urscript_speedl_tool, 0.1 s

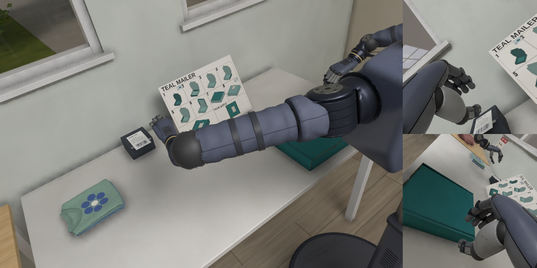R 484 730 1087, -24 97 -10, -89 -26 -37, 34, tips 15 22 124, 21 72 125, 4 71 125, -12 72 121, -27 74 110. L -254 704 917, -40 59 70, 24 81 -54, 30, tips 15 -25 125, 21 -69 126, 4 -69 125, -12 -70 122, -27 -72 109. Base. Camera 902, -9 63 77, 99 14 0

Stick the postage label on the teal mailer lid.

speedl(in_tool([-0.008, -0.002, -0.007, 0.00, 0.02, -0.08]), a=5) # right
rq_move(164) # right
set_thumb([0.000, 0.000, 0.000]) # right
set_index([0.000, 0.000, 0.000]) # right
set_middle([0.000, 0.000, 0.000]) # right
set_ring([0.000, 0.000, 0.000]) # right
set_little([0.000, 0.000, 0.000]) # right
speedl(in_tool([-0.123, -0.029, 0.061, 0.09, -0.13, -0.21]), a=5) # left
rq_move(176) # left
set_thumb([0.000, 0.000, 0.000]) # left
set_index([0.000, 0.000, 0.000]) # left
set_middle([0.000, 0.000, 0.000]) # left
set_ring([0.000, 0.000, 0.000]) # left
set_little([0.000, 0.000, 0.000]) # left
set_base([0.000, 0.000, 0.00])
